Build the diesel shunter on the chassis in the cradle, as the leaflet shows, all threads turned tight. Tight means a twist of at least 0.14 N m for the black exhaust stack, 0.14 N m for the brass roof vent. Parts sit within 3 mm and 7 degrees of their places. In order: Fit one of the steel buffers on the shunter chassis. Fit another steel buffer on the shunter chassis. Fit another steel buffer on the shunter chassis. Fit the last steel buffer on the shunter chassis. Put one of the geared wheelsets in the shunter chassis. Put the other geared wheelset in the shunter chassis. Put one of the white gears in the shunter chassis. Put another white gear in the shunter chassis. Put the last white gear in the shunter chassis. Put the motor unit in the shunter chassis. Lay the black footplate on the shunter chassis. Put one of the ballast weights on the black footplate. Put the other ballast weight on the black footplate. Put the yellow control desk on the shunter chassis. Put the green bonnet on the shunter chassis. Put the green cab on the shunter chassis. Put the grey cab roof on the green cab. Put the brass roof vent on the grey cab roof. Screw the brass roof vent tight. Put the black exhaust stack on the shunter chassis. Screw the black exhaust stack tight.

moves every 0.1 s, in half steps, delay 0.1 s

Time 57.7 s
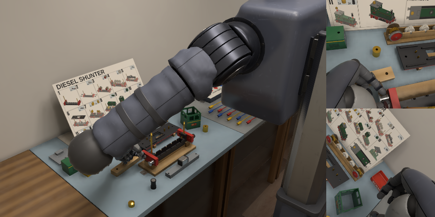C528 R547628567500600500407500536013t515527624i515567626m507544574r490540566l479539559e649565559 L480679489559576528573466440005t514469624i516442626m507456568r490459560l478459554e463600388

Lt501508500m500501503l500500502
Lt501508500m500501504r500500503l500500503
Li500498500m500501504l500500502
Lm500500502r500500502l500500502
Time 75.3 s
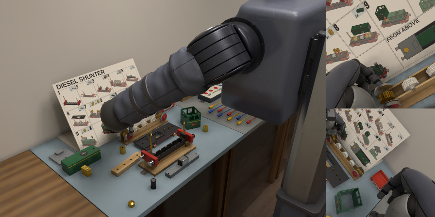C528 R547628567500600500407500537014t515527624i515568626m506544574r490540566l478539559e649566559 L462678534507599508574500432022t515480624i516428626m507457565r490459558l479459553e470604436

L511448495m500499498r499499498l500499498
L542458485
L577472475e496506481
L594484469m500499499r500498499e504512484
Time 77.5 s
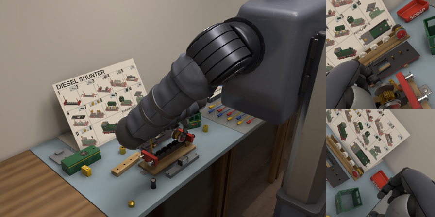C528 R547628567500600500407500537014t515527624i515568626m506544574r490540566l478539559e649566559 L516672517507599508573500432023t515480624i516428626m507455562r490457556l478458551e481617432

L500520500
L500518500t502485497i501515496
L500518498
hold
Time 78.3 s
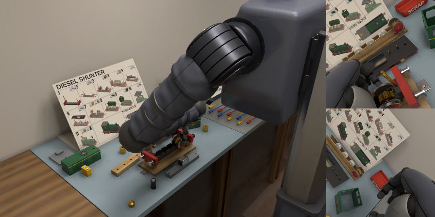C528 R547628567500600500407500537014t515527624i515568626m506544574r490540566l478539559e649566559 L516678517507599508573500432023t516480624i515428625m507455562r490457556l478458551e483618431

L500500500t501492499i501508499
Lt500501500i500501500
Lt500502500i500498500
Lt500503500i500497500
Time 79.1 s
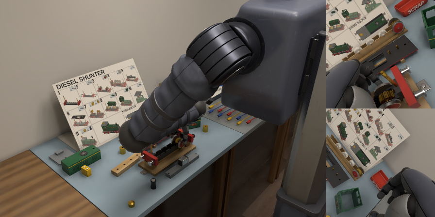C528 R547628567500600500407500537014t515527624i515568626m506544574r490540566l478539559e649566559 L516678517507599508573500432032t516486625i515422625m507456564r490458557l478459551e483618431

Lm500500506r500501504
Lm499500505r500500506l500500502
R492506501500502500500t500492500i500507500 L500490500m499501504r500501505l500500502e493492505
R477516503500506500500t500484500i500515500 L500474500r500500504
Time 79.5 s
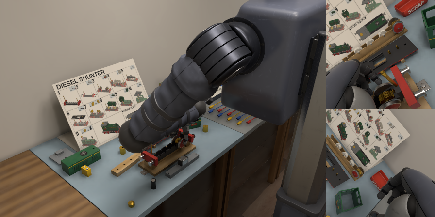C528 R547628567500600500407500537014t515527624i515568626m506544574r490540566l478539559e648567559 L516678516507599508573500432034t515487625i515420625m506456572r490460563l478461556e482618431

R459532507498510502500 L493454493500502502500m500500502r500500502
R441548509496512502500 L482436484l500500502
R426560512496516502500 L468432466498504500500
R418564511496518504500 L450440448496506500500e441462453
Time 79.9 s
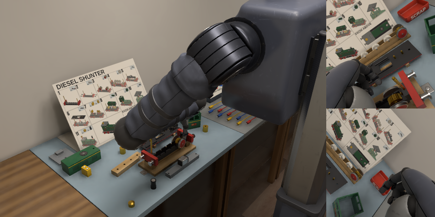C528 R536637569499600497410500544036t515512624i515582626m506544574r490540566l478539559e637584561 L514667514507599508572501431034t515487624i515420625m506456574r490460566l478461558e476614428

R416566511498520504500 L437448436496508502500l501500501e434454440
R416566513498520504500 L435452432496508502500e440454429
R416568513498518504500 L435452434496508502500e446450423
R418568513498518504500 L433452436496508502500e451444420
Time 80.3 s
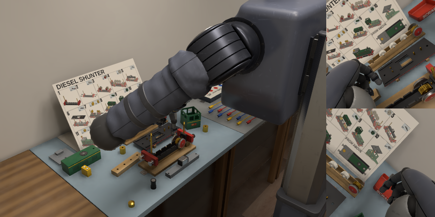C528 R517652571496600494418500557037t515511624i515582626m506544574r490540566l478539559e618600558 L500655500506600505568499427034t515487625i515420625m506456574r490460566l479461559e463603413

R422566513498518504500 L431456436496508502500e457440417
R430566512498516504500e422538477 L429458437496508502500e466436412
R451562508500512502500e442526479 L426458439496510502500e474430410
R477552503 L424460441498510502500e484428408
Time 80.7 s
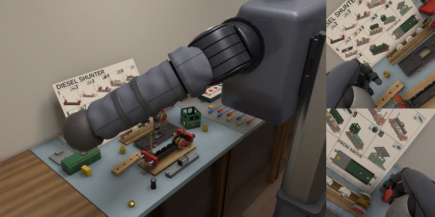C528 R501666573494599492425501566037t515511624i515582626m506544574r490540566l478539559e601609553 L485645485505600501563498423034t515487625i515420625m506456574r490460566l479461559e455589393

R498536502 L424462441498510502500e495428407
R504514502 L426464439498510502500e504428408
R502502500 L424464439500510502500
L422466439500510502500
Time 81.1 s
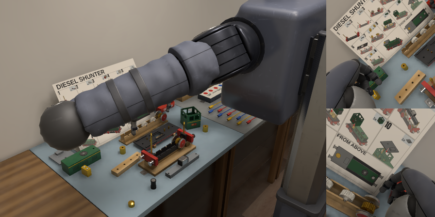C528 R500673574493599492426500567037t515511624i515582626m506544574r490540566l478539559e600610551 L468637472503600500557498418034t515487625i515420625m506456574r490460566l479461559e456573373

L424468439500510504500
L428470443500510504500
L441476453500510502500
L458482465502508502500
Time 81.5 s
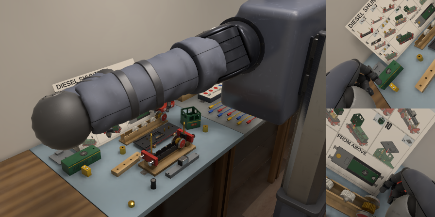C528 R500673573493599493426500567037t515511624i515582626m506544574r490540566l478539559e600610551 L452630459501600499550499414034t515487625i515420625m506456574r490460566l479461559e463562358

L474490477
L489496491
hold
hold
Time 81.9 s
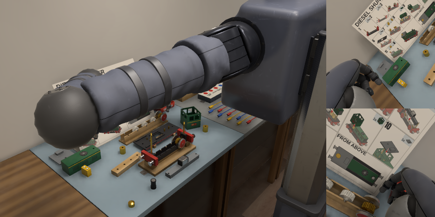C528 R500673574493599493426500567037t515511624i515582626m506544574r490540566l478539559e600610551 L447628455500600500548500412034t515487625i515420625m506456574r490460566l479461559e465560355

hold
hold
R498516502
R496532502
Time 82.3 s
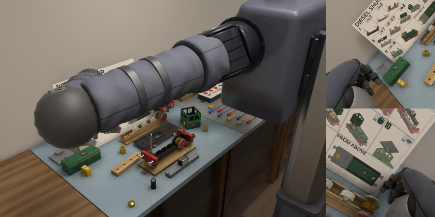C528 R499674574493599493426500567037t515511624i515582626m506544574r490540566l478539559e600611551 L447628455500600500548500412034t515487625i515420625m506456574r490460566l479461559e465560355

R498540500
R500536502
R500522500
hold
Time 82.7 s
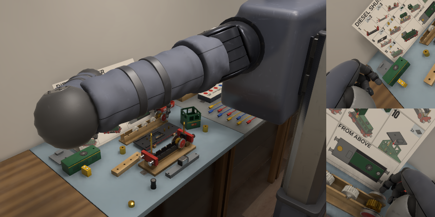C528 R499681574493599492426500567037t515511624i515582626m506544574r490540566l478539559e598613548 L447628455500600500548500412034t515487625i515420625m506456574r490460566l479461559e465560355

hold
Rt500505500i500497500
Rt500506500i500496500
hold
Rt500504500i500494500
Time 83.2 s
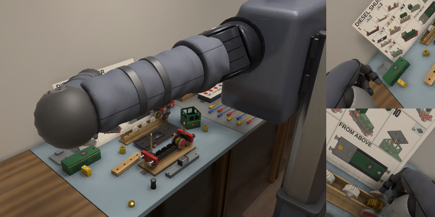C528 R499681574493599493426500567031t515515624i515579626m506544574r490540566l478539559e598613548 L447628455500600500548500412034t515487625i515420625m506456574r490460566l479461559e465560355

Rt500504500i500494500
Ri500494500
Rt500504500i500493500
Rt500500499i500497500
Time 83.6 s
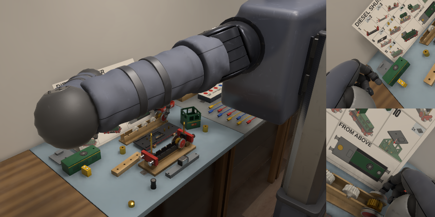C528 R499681574493599493426500567025t515519625i515574626m506544574r490540566l478539559e598613548 L447628455500600500548500412034t515487625i515420625m506456574r490460566l479461559e465560355

Rt500506499i501492498m500500499
Rt501511498i502487497m500500497r500500497l501500497
Rt501515497i502485496
Rm500500497r500500497
Rt501515498i501485497m500500497r500500497l501501497
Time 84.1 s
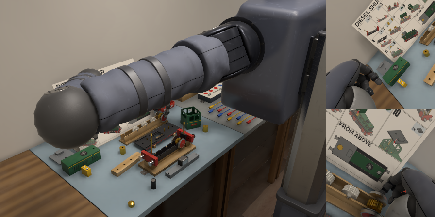C528 R499681574493600493426500567023t515520624i515572625m506544571r490539563l479539557e598613548 L447628455500600500548500412034t515487625i515420625m506456574r490460566l479461559e465560355

Rm500500497r500500497
Rm500500497r500500497
R500498500t501515497m500500497r500500497l500500498
R500488500
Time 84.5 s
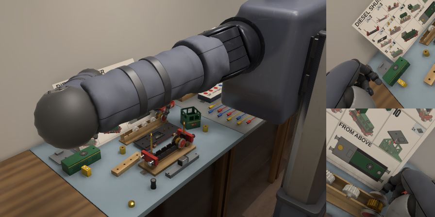C528 R499681574493599492426500567023t515520624i515572626m506544567r490539559l479540554e598613548 L447628455500600500548500412034t515487625i515420625m506456574r490460566l479461559e465560355

R500474500m500500497r500501498l500500498
R500458498
R501450488
R501458456m500501498r499501499l500501499
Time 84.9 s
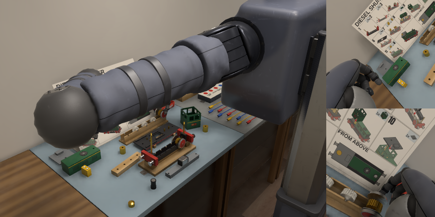C528 R499674573493599493426500567023t515520624i514572626m506544564r491540558l479540552e600611550 L447628455500600500548500412034t515487625i515420625m506456574r490460566l479461559e465560355

R501476422
R499488401
R500488397r500502499l500501499e503524476
R498490397e497524473
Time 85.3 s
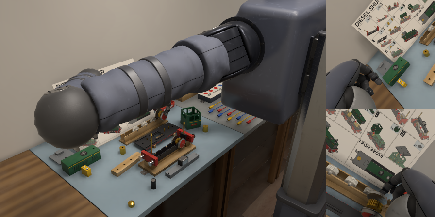C528 R499670553493599493426500567023t515520624i514572626m506545563r490541557l478541551e602616546 L447628455500600500548500412034t515487625i515420625m506456574r490460566l479461559e465560355

R497490399e491526469
R498492397498502500500e488528464
R498492397e482528462
R496492397e479528457
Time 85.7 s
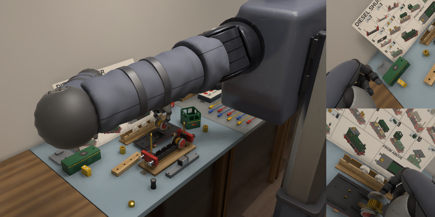C528 R499668530493599492427500568023t515520624i514572626m506545563r490543556l478542551e599622538 L447628455500600500548500412034t515487625i515420625m506456574r490460566l479461559e465560355

R493492399e475526453
R494494397e471526450
R491494398500500500500e470524448
R493494405e470520448
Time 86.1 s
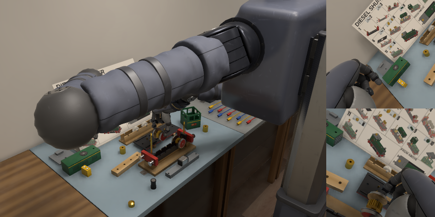C528 R498667508493599492427500568023t515520624i514572626m506545563r490543556l478542551e594628527 L447628455500600500548500412034t515487625i515420625m506456574r490460566l479461559e465560355

R493498417
R496514447
R498526480t500514497
R500520496
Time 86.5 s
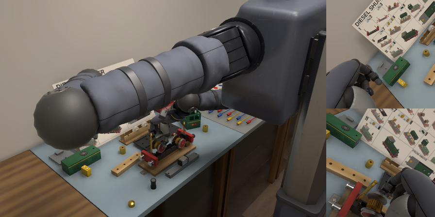C528 R497669496493599493427500568023t515520624i514572626m506545563r490543556l478542551e591630519 L447628455500600500548500412034t515487625i515420625m506456574r490460566l479461559e465560355

hold
hold
hold
R498500502
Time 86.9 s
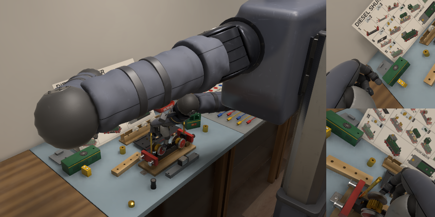C528 R497670495493599492427500568023t515520624i514572626m506545563r490543556l478542551e591631519 L447628455500600500548500412034t515487625i515420625m506456574r490460566l479461559e465560355

R496504504
R496512502
R498522500
R500524498
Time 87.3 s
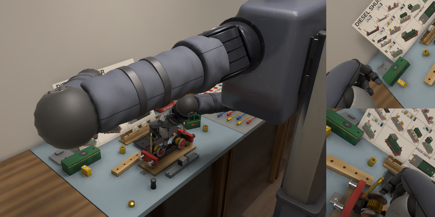C528 R496674496493599492427500568023t515520624i514572626m506545563r490543556l478542551e591631518 L447628455500600500548500412034t515487625i515420625m506456574r490460566l479461559e465560355

R502520500
R502518500
R502516500
R500508500
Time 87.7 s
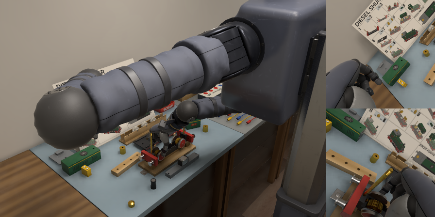C528 R496678496493599492427500568023t515520624i514572626m506545563r490543556l478542551e591631517 L447628455500600500548500412034t515487625i515420625m506456574r490460566l479461559e465560355

R500502500
hold
hold
R500502500t500507499i501492499
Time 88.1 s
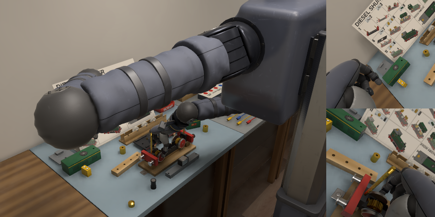C528 R496678496493599492427500568023t515520624i514572626m506545563r490543556l478542551e591631517 L447628455500600500548500412034t515487625i515420625m506456574r490460566l479461559e465560355

Rt499500500i500499500
Rt500499500i500502500
Rt500497500i500503500
Rt500497500i500504500
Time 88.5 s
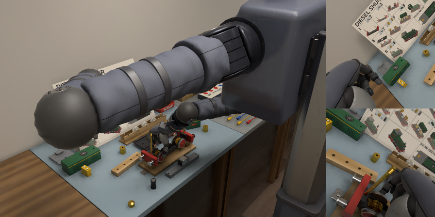C528 R496679496493599492427500568027t514518624i514574626m506545563r490543556l478542551e591631517 L447628455500600500548500412034t515487625i515420625m506456574r490460566l479461559e465560355

Rt500493500i500508500m500499503r500499502l500499501
Rt501495500m500500506r500497503l501498505
Rt501497500i501504500m500500506r500498506l500499504
Rm500500506r500499504l501498504
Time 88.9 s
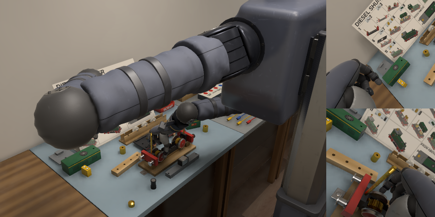C528 R496679496493599492427500568036t515512624i514582626m506544568r490540559l478540554e591631517 L447628455500600500548500412034t515487625i515420625m506456574r490460566l479461559e465560355

Rm500499505r500500503l500499504
R500488500m500499504r500500502l501499504
R500470500m500500503r500500502e495496511
R494458513r500500502
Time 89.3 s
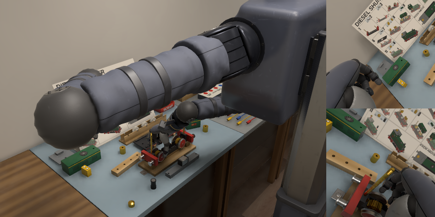C528 R496676496493599492427500568035t515512624i515581626m506543573r490540563l479539559e591631518 L447628455500600500548500412034t515487625i515420625m506456574r490460566l479461559e465560355

R484454536502500498500r500500502l500500501
R471462561502500496500t500508500i500492500r500500502
R458478582504500496500t500512500i500488500
R453490595504500496500t500511500i500488500e467472543
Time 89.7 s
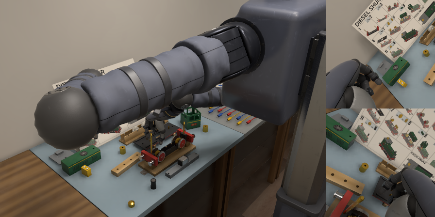C528 R490668508495600494427500568026t515518625i515575626m506544574r490540566l479539559e586628524 L447628455500600500548500412034t515487625i515420625m506456574r490460566l479461559e465560355

R450494599504498496500t500509500e465468544
R450494599504498496500t500503500i500496499e464468536
R453494597504500496500t500499500i500497499e462470530
R453496593504500496500t500503499i500493499m500500499r500500499l500500499e461470526
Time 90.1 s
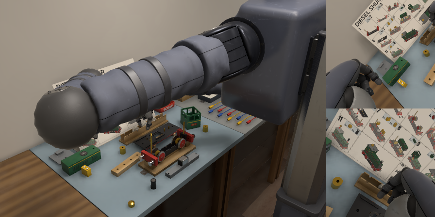C528 R479667530498600498427500568015t515525625i515567625m506544574r490540566l479539560e577620532 L447628455500600500548500412034t515487625i515420625m506456574r490460566l479461559e465560355

R456498588504500496500t500502500i499500500m500499500r500500501l501500500e461470522
R468510565t500505499i500498499r500501500e470478513
R486528531502500500500t500500501i500503500m500500501r500500501l500500501
R497532506t500499500
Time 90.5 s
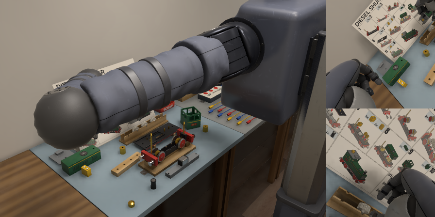C528 R472670544500600499426501568010t515528624i515564625m506543574r490540566l479539560e571616535 L447628455500600500548500412034t515487625i515420625m506456574r490460566l479461559e465560355

hold
hold
hold
R502502500
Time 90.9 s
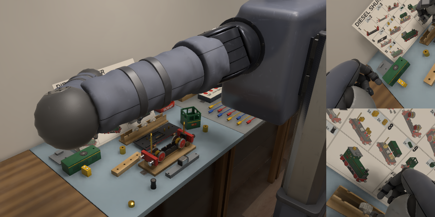C528 R472671544500600500426500568013t515527624i515567625m506544575r490540566l479539560e571616534 L447628455500600500548500412034t515487625i515420625m506456574r490460566l479461559e465560355

hold
hold
R500508500
R500520500
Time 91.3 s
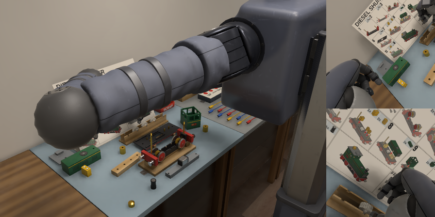C528 R472672544500600500426500568014t515527624i515567625m506544575r490540566l479539560e571617534 L447628455500600500548500412034t515487625i515420625m506456574r490460566l479461559e465560355

R498528498
R500530500
R500528500
R500522500
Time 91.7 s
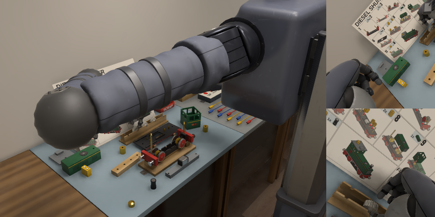C528 R472679544500600500426500568014t515527624i515567625m506544575r490540566l479539560e570618532 L447628455500600500548500412034t515487625i515420625m506456574r490460566l479461559e465560355

R500512500
R500504500
hold
Rt500504500i500498500
Rt500505500i500497500
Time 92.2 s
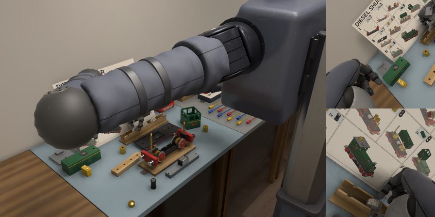C528 R472680544500600500426500568013t515527624i515567625m506544575r490540566l479539560e570618531 L447628455500600500548500412034t515487625i515420625m506456574r490460566l479461559e465560355

Ri500497500
Rt500504500i500496500
Rt500504500
Ri500496500
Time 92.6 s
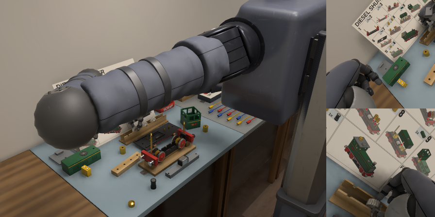C528 R472680544500600500426500568006t515532624i516563625m506544575r490540566l479539560e570618531 L447628455500600500548500412034t515487625i515420625m506456574r490460566l479461559e465560355

Rt500504500i500496500
Rt500504500i500496500
Rt499500500i500499500
Rt500503499i500496499m500500499r500500499l500500499
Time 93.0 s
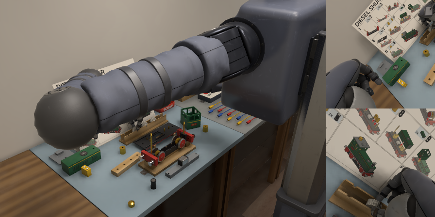C528 R472680544500600500426500568001t515535625i516560626m506544575r490540566l479539560e570618531 L447628455500600500548500412034t515487625i515420625m506456574r490460566l479461559e465560355

Rt501508497i502492497m500500497r500500497l501500497
Ri501492497
Rt501509497i501492497m500500497r500500497l501501497
Ri501492498m500500497r500500497l501500497
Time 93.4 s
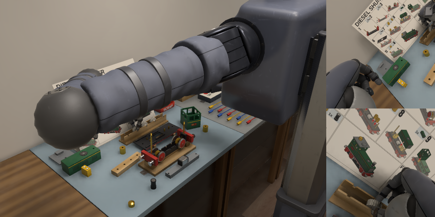C528 R472680544500600500426500568000t515536624i516559625m507544572r490540564l479539557e570618531 L447628455500600500548500412034t515487625i515420625m506456574r490460566l479461559e465560355

Rt501508498m500500497r500500497
Rm500500497r500500497l500500498
hold
R500498500m500500497r500500497l500500498
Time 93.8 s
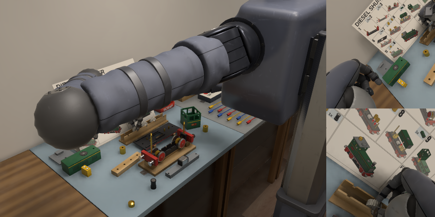C528 R472680544500600500426500568000t515536624i516558625m507544569r491540560l479539554e570618531 L447628455500600500548500412034t515487625i515420625m506456574r490460566l479461559e465560355

R500488500
R500478500m500500497r500501498l500501498
R500476500
R502478500m500500497r499501499
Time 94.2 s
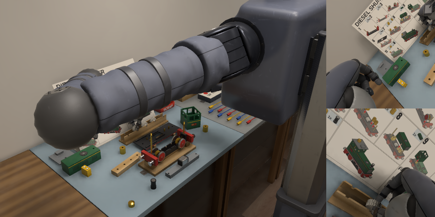C528 R472677544500600500426500568000t515536624i516558625m507544566r491540558l479540552e571618532 L447628455500600500548500412034t515487625i515420625m506456574r490460566l479461559e465560355

R500478498
R502478498m500501498r499501499l500501499
R507482493
R516488488
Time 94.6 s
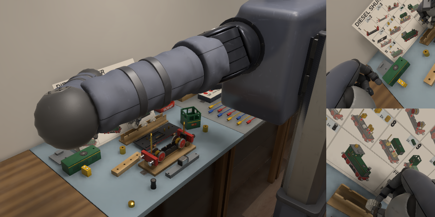C528 R472673543500600500426500568001t515536624i516558625m507545563r490541557l478541551e572617533 L447628455500600500548500412034t515487625i515420625m506456574r490460566l479461559e465560355

R522494480r500502499
R529498471e524508503
R543496455
R557492442
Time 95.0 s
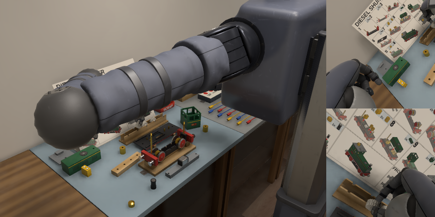C528 R478671538500600500426500568001t515536624i516558625m507545563r490543556l478541551e578620534 L447628455500600500548500412034t515487625i515420625m506456574r490460566l479461559e465560355

R566490431
R571490426500502498500e552522486
R571494422e548520483
R569494421e547520479
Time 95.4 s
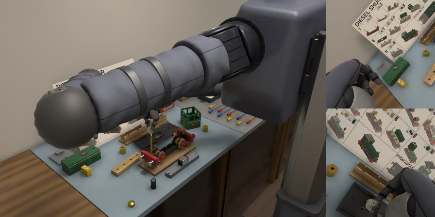C528 R493669522500600500427500568001t515536624i516558625m507545563r490543556l478541551e590625531 L447628455500600500548500412034t515487625i515420625m506456574r490460566l479461559e465560355

R565494425e541520477
R556496432e533516478
R535512456
R514528481
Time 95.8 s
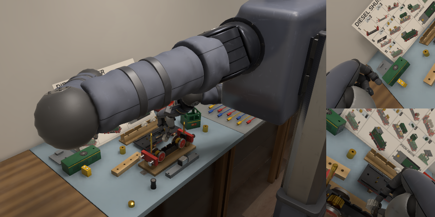C528 R506668507500600500427500568001t515536624i516558625m507545563r490543556l478541551e597628526 L447628455500600500548500412034t515487625i515420625m506456574r490460566l479461559e465560355

R502522496
hold
hold
hold
